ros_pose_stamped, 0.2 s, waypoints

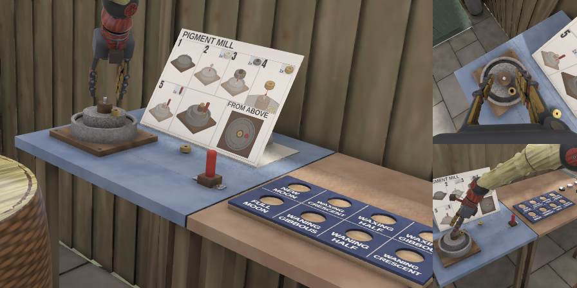R 760 292 138, 31 39 -87, 78 -63 0, 54. Base. Camera -421 -713 545, 82 47 -33, 52 -85 8
pose: {position: {x: 0.7604, y: 0.2920, z: 0.1377}, orientation: {x: -0.871, y: -0.418, z: -0.233, w: 0.111}}
gripper: {position: 0.0535}
base: {forward: 0.0000, left: 0.0000, turn_left: 0.000}

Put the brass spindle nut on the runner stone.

pose: {position: {x: 0.7644, y: 0.2740, z: 0.1558}, orientation: {x: -0.843, y: -0.485, z: -0.202, w: 0.115}}
gripper: {position: 0.0482}
base: {forward: 0.0002, left: 0.0001, turn_left: 0.000}
